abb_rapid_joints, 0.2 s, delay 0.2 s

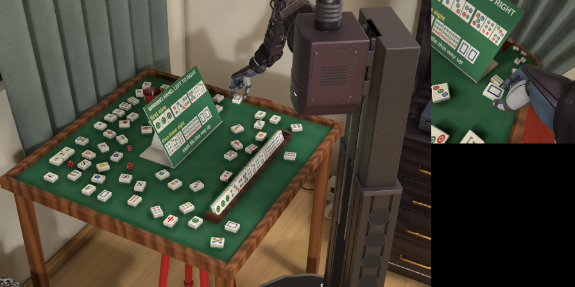R joints -36 82 -44 63 63 35 57, 187 -583 79, 11 21 -97, 90 -43 1, 13, tips 12 20 104, 13 55 105, 5 37 58, -8 34 52, -18 34 46. Torso joints 772. Base. Camera 475 1558 1367, -8 -82 -57, -100 10 0
MoveAbsJ [-36.3,82.3,-44.3,63.5,62.5,34.8,57.5], vmax, fine, tool0;
g_MoveTo 13.0;
Set_thumb [12.4,20.3,104.5];
Set_index [12.7,55.4,105.2];
Set_middle [5.0,36.5,58.2];
Set_ring [-8.3,33.6,52.0];
Set_little [-17.5,34.0,46.4];
Set_torso [772.1];
Set_base [0.0,0.0,0.0];

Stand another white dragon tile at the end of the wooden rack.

MoveAbsJ [-52.6,95.9,-52.9,87.2,83.1,60.8,11.0], vmax, fine, tool0;
g_MoveTo 0.0;
Set_thumb [13.9,37.9,99.7];
Set_index [15.3,38.3,99.5];
Set_middle [5.0,36.5,53.9];
Set_ring [-8.3,33.5,49.6];
Set_little [-17.8,33.7,43.5];
Set_base [-0.1,0.0,0.0];
